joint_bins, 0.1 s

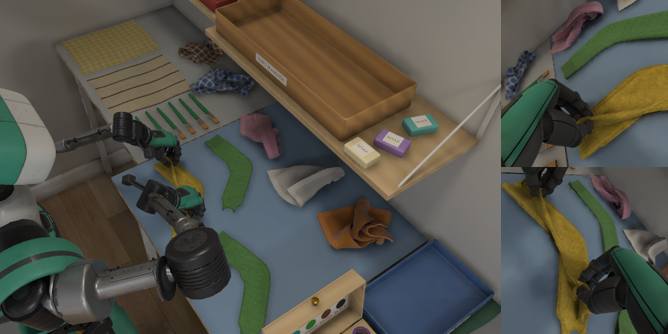R joints -58 147 57 126 48 -56 91, 453 -21 26, 0 -1 -100, 94 34 -1, 0, tips 15 45 122, 20 58 125, 4 56 124, -12 52 122, -27 54 109. L joints 33 36 -27 124 21 -91 41, 510 169 27, 1 -1 -100, -100 -3 0, 0, tips 17 -44 122, 21 -59 125, 4 -57 124, -12 -53 122, -27 -55 109. Torso joints 171. Base. Camera 144 -751 1092, 39 54 -75, 82 -58 1

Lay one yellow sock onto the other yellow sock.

126 127 130 129 127 126 127 0 128 128 128 128 128 128 128 128 128 128 128 128 128 128 128 128 128 128 128 128 127 128 0 128 128 128 128 128 128 128 128 128 128 128 128 128 128 128 127 128 128 128
